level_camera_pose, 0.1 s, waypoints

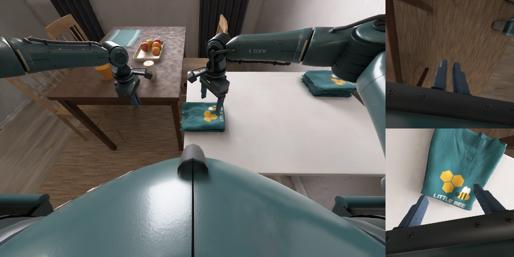R 74 384 410, 0 100 -1, -54 0 84, 88. L -246 412 430, -1 100 0, -5 0 -100, 12. Base. Head 0 54. Camera 1284, 0 81 58, 100 0 0
R519596353500600499446500584088 L439603358499600500495500400012 B500500500 E500500

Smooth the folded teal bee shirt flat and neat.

R521596353498600499451500587089 L439603357499600498495498400012 E500498
